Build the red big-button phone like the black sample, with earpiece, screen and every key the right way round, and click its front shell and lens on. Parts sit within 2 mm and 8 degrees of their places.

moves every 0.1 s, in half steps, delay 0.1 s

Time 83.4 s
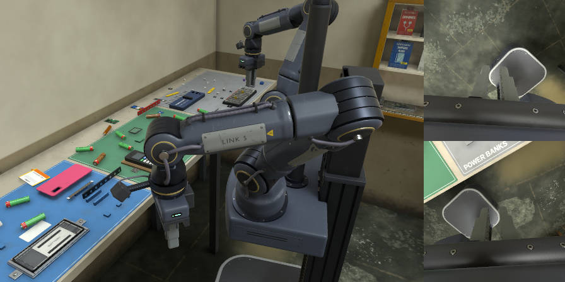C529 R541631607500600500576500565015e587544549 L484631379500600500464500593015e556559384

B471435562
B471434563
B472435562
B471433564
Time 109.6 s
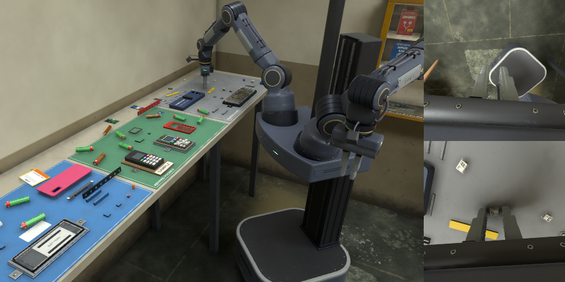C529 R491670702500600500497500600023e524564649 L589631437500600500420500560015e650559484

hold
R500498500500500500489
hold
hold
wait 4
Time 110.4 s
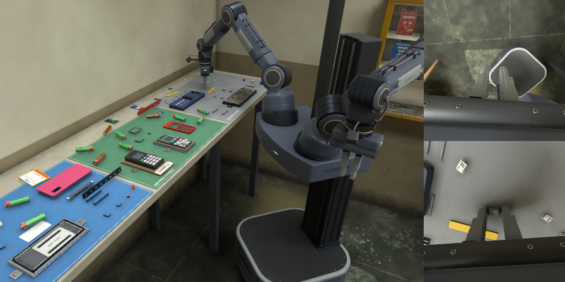C529 R491670702500600500497500600023e524564649 L589631437500600500420500560015e650559484

hold
R502490499500500500497
R501472497
R500452478500500500496
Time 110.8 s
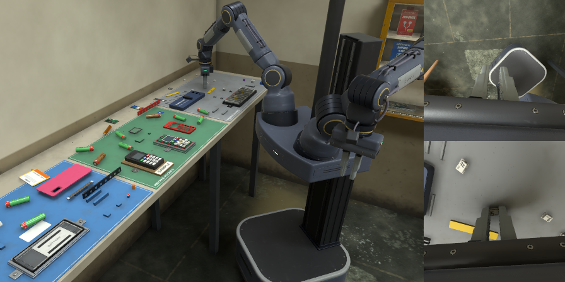C529 R491669702500600500497500600013e524564649 L589631437500600500420500560015e650559484

R494436446500504500508
R489442410500508500500
R487464385500510500500
R485484372500512500500
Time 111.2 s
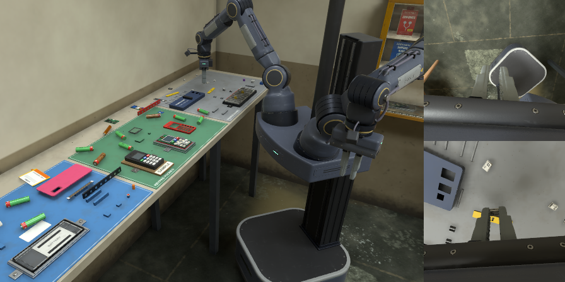C529 R489658692500600500500500600013e530555642 L589631437500600500420500560015e650559484

R485494372499512498500
R484498368499512498500
R484500370500514500500
R484500368498514501500
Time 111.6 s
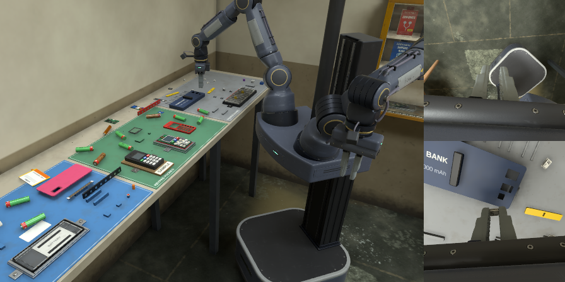C529 R486656665500600500508500600013e538548633 L589631437500600500420500560015e650559484

R485498372498512501500
R484498370500512500500
R484500370499514498500
R485500369499514498500
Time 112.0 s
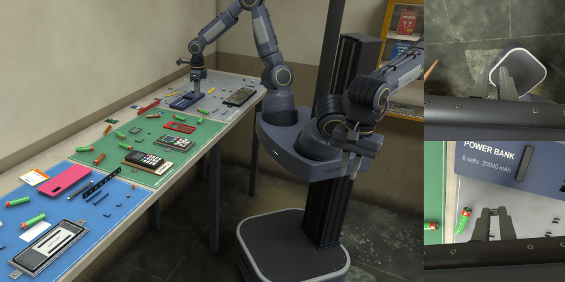C529 R482656637500600501517499598013e540545627 L589631437500600500420500560015e650559484

R484500370498514501500e479498449
R483500369498512501500
R485500372498512501500
R484498370500514500500
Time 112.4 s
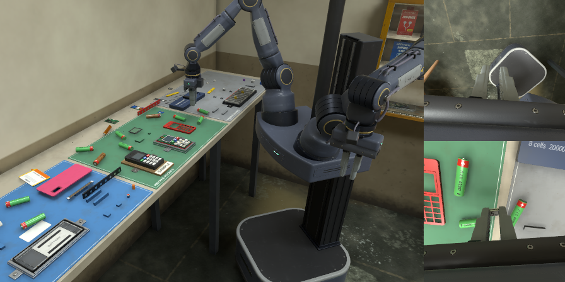C529 R478656609500600500527500596013e536545617 L589631437500600500420500560015e650559484

R484498370500514500500
R484500370498512501500
R485500372498512501500
R485500372497512499500
